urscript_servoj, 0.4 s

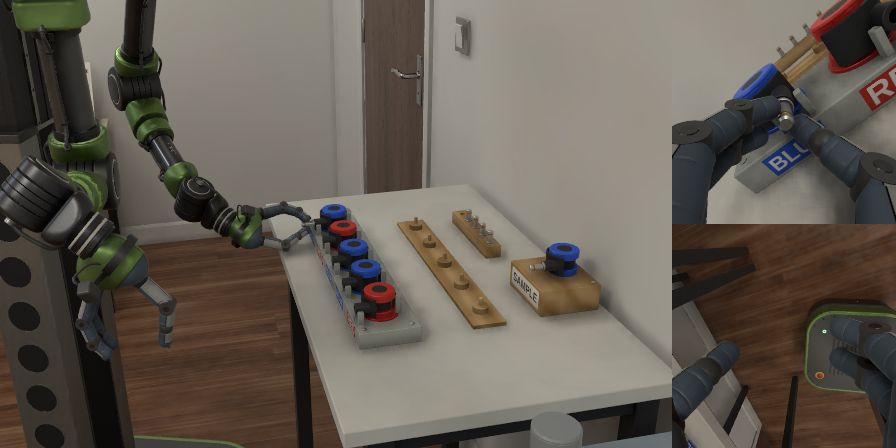R joints 74 -19 131 47 -98 114, 247 -450 973, 14 1 -99, -99 -9 -14, 62, tips 0 -40 146, 12 39 147, -12 39 146. L joints -49 -38 100 -80 -28 149, 366 162 887, 97 26 -3, 16 -69 -70, 9, tips 0 12 145, 12 -11 147, -12 -18 147. Torso joints 712. Base. Camera 649 -1299 1510, -13 91 -39, 99 13 -3
servoj([1.2988, -0.3230, 2.2920, 0.8288, -1.7049, 1.9853]) # right
rq_move(130) # right
set_thumb([0.000, -0.040, 0.146]) # right
set_index([0.012, 0.039, 0.147]) # right
set_middle([-0.012, 0.039, 0.146]) # right
servoj([-0.8504, -0.6547, 1.7495, -1.3987, -0.4956, 2.6086]) # left
rq_move(237) # left
set_thumb([0.000, 0.012, 0.145]) # left
set_index([0.012, -0.011, 0.147]) # left
set_middle([-0.012, -0.018, 0.147]) # left
set_torso([0.712])
set_base([0.000, 0.000, 0.0000])

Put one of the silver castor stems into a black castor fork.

rq_move(129) # right
set_index([0.012, 0.040, 0.147]) # right
servoj([-0.8488, -0.6540, 1.7487, -1.3988, -0.4945, 2.6081]) # left
rq_move(224) # left
set_thumb([0.000, 0.015, 0.145]) # left
set_index([0.012, -0.014, 0.146]) # left
set_middle([-0.012, -0.019, 0.147]) # left
set_base([0.000, 0.000, 0.0001])
